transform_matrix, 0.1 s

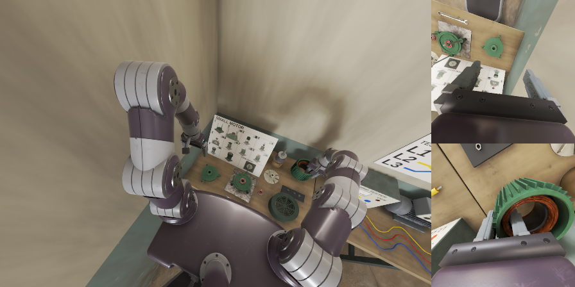R 559 -384 92, -1 -2 -100, 35 94 -2, 33. L 323 259 333, 0 0 -100, 0 100 0, 94. Base. Camera 15 23 941, 52 22 -83, 38 -92 0
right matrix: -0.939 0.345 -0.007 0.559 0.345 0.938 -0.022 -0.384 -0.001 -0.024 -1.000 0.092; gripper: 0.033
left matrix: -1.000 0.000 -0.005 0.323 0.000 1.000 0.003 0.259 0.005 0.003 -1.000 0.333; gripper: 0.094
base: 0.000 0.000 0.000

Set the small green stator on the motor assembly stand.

right matrix: -0.943 0.332 0.005 0.551 0.332 0.943 0.003 -0.371 -0.004 0.005 -1.000 0.156; gripper: 0.010
left matrix: -1.000 0.000 -0.003 0.320 0.000 1.000 0.001 0.260 0.003 0.001 -1.000 0.333
